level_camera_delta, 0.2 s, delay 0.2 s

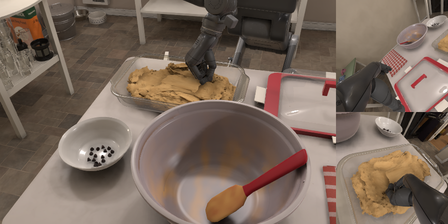R 84 537 780, 29 94 -14, -93 25 -26, 0, tips 35 65 100, 21 42 63, 6 40 64, -9 37 58, -22 38 55. L 492 238 675, 0 100 0, 44 0 90, 96, tips 15 12 123, 21 -106 124, 4 -106 125, -13 -107 122, -28 -104 102. Base. Camera 558, -4 64 77, 100 6 0

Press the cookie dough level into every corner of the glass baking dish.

R515520502502500499500t499499502m500500500r499501501l500500500 L500501500500500500500 B500500500
